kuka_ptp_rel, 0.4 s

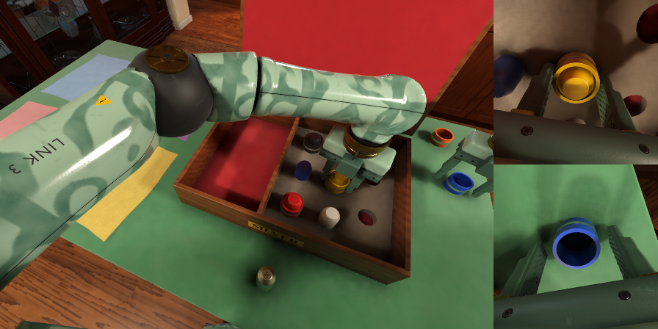R joints 103 67 -109 89 -114 84 -149, 508 -449 20, 0 -1 -100, -56 -83 1, 67. L joints 101 -20 -103 60 122 -94 79, 464 -161 53, 1 1 -100, -48 -88 -1, 46. Torso joints 235. Base. Head 6 54. Camera 184 7 478, 58 6 -81, 10 -100 0

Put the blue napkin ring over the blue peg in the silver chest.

R: PTP_REL {A1 0.05, A2 0.04, A3 0.00, A4 0.14, A5 -0.04, A6 0.11, A7 0.05}
R: GRIP(57.2)
L: GRIP(54.4)
